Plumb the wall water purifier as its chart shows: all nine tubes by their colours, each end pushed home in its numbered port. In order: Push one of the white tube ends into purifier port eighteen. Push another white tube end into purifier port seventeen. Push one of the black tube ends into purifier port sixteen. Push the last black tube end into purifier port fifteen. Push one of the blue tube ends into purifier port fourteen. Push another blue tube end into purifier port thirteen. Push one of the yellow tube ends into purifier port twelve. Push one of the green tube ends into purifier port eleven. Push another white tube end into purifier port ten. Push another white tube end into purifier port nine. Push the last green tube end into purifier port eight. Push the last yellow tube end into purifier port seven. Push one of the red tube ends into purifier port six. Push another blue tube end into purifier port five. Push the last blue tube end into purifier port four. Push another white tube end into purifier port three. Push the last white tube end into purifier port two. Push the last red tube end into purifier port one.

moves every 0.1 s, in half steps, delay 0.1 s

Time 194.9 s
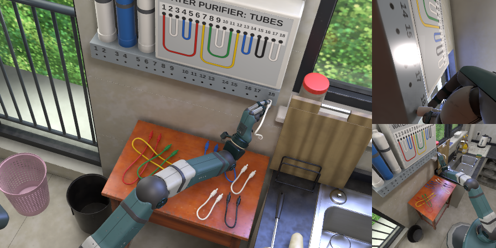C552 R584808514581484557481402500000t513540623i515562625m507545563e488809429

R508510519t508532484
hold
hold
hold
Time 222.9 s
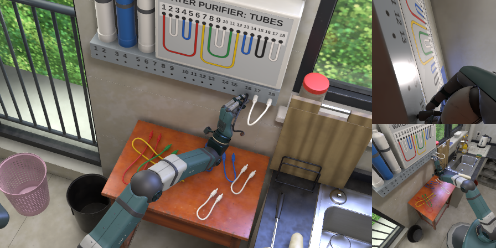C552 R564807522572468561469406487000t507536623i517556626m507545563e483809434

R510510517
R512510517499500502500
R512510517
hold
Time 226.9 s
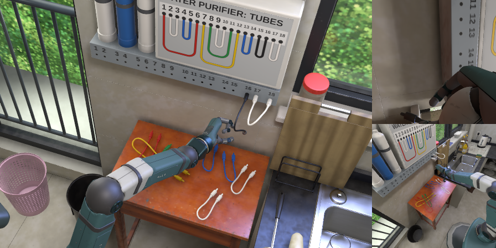C552 R555832504578557525510449585016t515525624i515569626m507544574e458778407

R500500500
hold
hold
R508502503500502503500
R516506509502502507500
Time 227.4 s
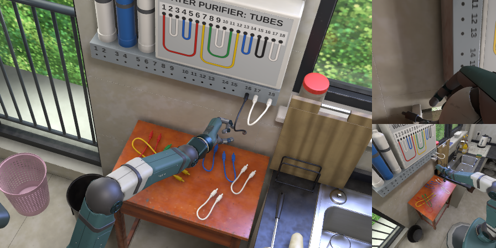C552 R555832504578557524510450586016t515525624i515569626m507544574e457778407

R525510517506504509500
R531510519508504513500
R537514521509506514500
R539514522509506514500
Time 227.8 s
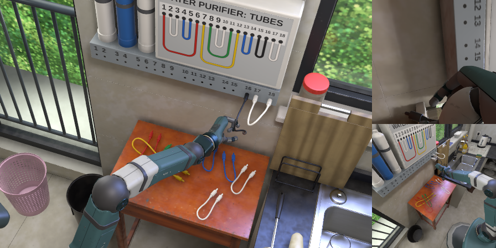C552 R561835508574563525518447583016t515525624i515569626m507544574e463781411

R534518518507504510500
R528516513
R521516509502502501500
R515514506
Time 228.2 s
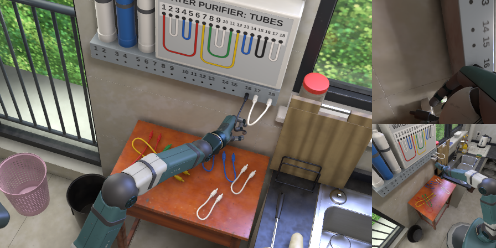C552 R567838511571566525522446581016t515525624i515569626m507544574e467784415

R508508503
hold
hold
R501500498i500499500
R503500500t501505499i501493498m500500499
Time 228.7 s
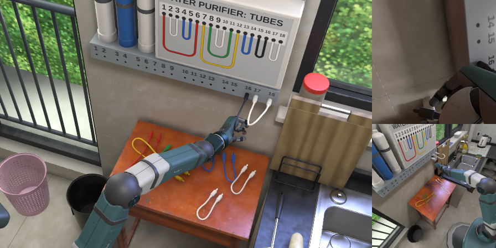C552 R568839511571566525523445581016t515525624i515569626m507544574e468785416

Rt501504500i500495500m499500500
Ri500496500
Rt500502501i500498501m500500501
Rt500502500i500496500
Rt500503500i500495500
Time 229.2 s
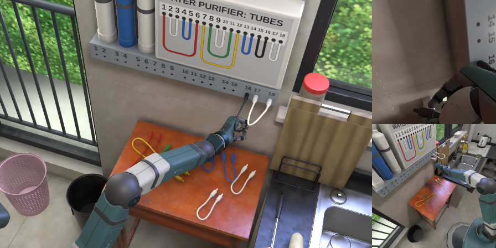C552 R569839511571566525523445581010t515529624i516564625m506544574e469786416

Rt500504500i500495500
Ri501495500
Rt500504500i501495500
Rt500506498i501493497m500500499
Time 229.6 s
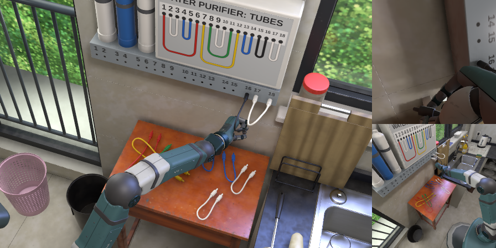C552 R569839511571566525523445581004t515532624i516559626m506544574e469786416

Rt501513495i502486494m500500497
Rt502522492i504478491
Rt502522492m500500497
Ri504479491m500500497
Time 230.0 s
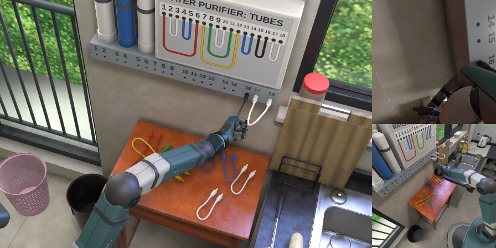C552 R569839511571566525523445581001t515534624i516556625m506544572e469786416

Rt502522492i504478490m500500497
R494494498504500495500m500500497
R488486496510498490500t503523491i504478490m500500497
R476478495518498483500t503524491i503477489m500500497
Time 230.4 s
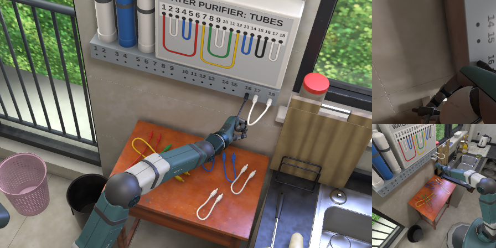C552 R568839511572565525522445580001t515534624i518556625m506544569e468785416

R470472493523498477500i503476489m500500497
R463462492530496470500t504526490i505475488m500500497
R458456493537496465500t504528488i505473486m500500497
R455452496542494461500m500501498
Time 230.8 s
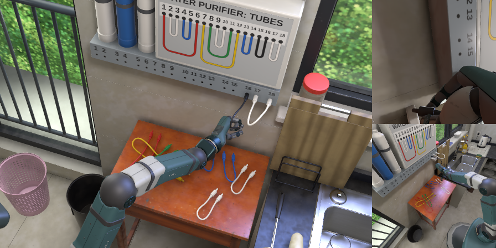C552 R563833510580548535511430571001t514534624i516556625m507544565e465783414

R456450502547494458500
R464450511550494457500t504521491i504480490
R473452519550494457500
R481464521538496466500t501500502i499503502m500499511
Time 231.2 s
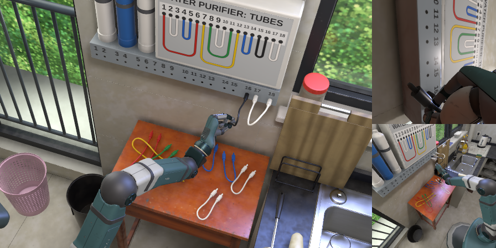C552 R554821511587511548486412546000t514541622i517549623m507545563e466785418

R490482513522498481500i499502502
Rt501502501i500500501
Rt501505501i500496500
R500500500t501505500i501495499
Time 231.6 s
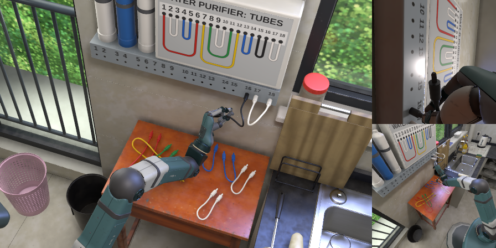C552 R552815513586489550471409530000t514540624i516552626m507544573e470791423

Rt501507500
Rt501509496i501492497
Rt503520491i503482492m500500497
Rt504531486i506471485
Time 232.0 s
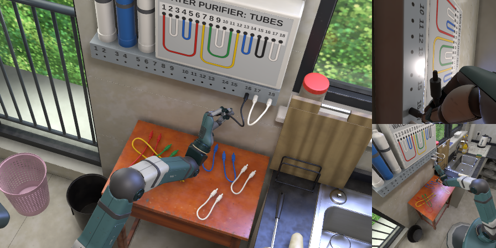C552 R552815513586489550471409530000t514541626i517552626m507544574e470791424

Rt505532486i506470484m500500497
Rm500500497
Rt507531486m500500497
Rm500500497
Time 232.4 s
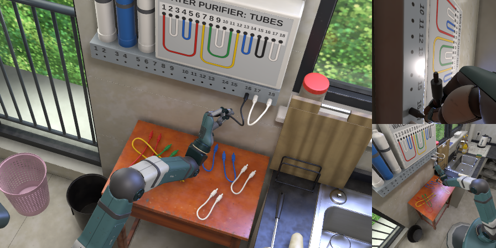C552 R552815513586489550471409530000t511544625i517549625m507544570e470791424

Rm500500497
Rm500500497
hold
R500500497t507524490i504477488m500499500
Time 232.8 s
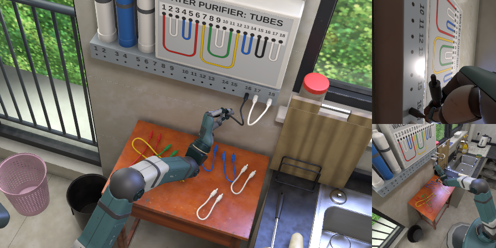C552 R552815513586489550471409530000t510544624i517549625m507544566e470791424

R499500494500498503500t506511496i502489496m500499503
R498498493t505492499i498511501m500498505
R498498493t504496500i498506501m500500506
R498502493500500500500t503488500i498515501m500501506
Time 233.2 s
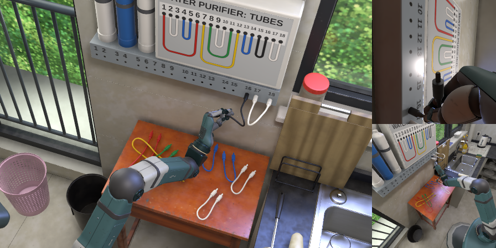C552 R552815512586490550472409529000t512542625i518551626m507543569e470790423

R498502493t501498500i499505500
R498500493t500490500i499510499
R498498493t500499500i500500499
R499498492t500491500i499509499
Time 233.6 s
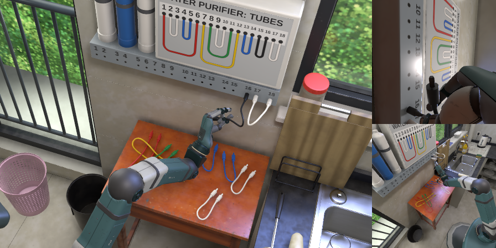C552 R551815511586490550472409529006t515532625i516561626m507544574e470789422

R499500492t500498500i499502500
R496500492t500491500i499509500
R496500492500500500500t500498500i500502500
R494500491t500492500i500508500
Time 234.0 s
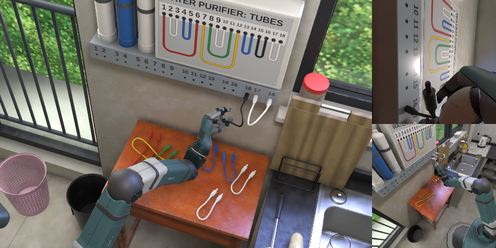C552 R551815510586490550472408529013t515527625i515566626m507544574e469789421

R493500490t500499500i500502500
R490502487t500492500i500508500
R485502484t500498500i500501500
R477502480t500492500i500508500
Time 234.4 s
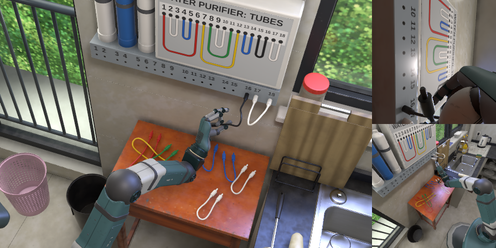C552 R549816507586490550472408529024t515520625i515574626m507544574e468787420

R471502475t500498500i500502500
R469504474t500492500i500508500
R469502474500498500500t500498500i500501500
R471506473498498503500t500493500i500507500
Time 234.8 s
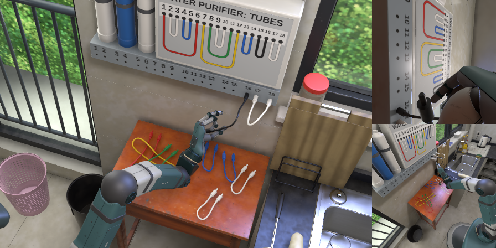C552 R543816502586490550472409529033t515514625i515580626m507544574e464784417

R471508473494500505500t500498500i500502500
R484512478484502511500t500496500i500504500
R500516490477502517500t500501500i500499500
R516516499472502524500t501505500i501497500m500500499
